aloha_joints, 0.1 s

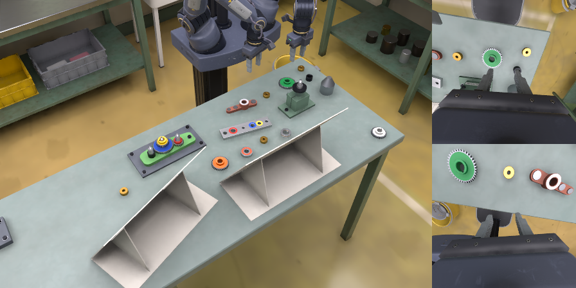R joints -9 34 27 129 -48 44 60, 301 -62 957, 0 0 -100, 26 -96 0, 50. L joints -22 29 -3 117 -25 44 42, 380 109 983, 0 0 -100, -6 100 0, 47. Torso joints 581. Base. Camera 1425 -958 2091, -56 34 -75, 55 83 -3
[-0.381, 0.500, -0.051, 2.044, -0.445, 0.765, 0.740, 0.43, -0.153, 0.589, 0.468, 2.248, -0.845, 0.766, 1.050, 0.46, 0.581, 0.000, 0.000, 0.000]

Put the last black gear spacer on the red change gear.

[-0.372, 0.505, -0.055, 2.044, -0.448, 0.758, 0.732, 0.43, -0.153, 0.590, 0.468, 2.247, -0.845, 0.766, 1.049, 0.46, 0.581, 0.000, 0.000, 0.000]
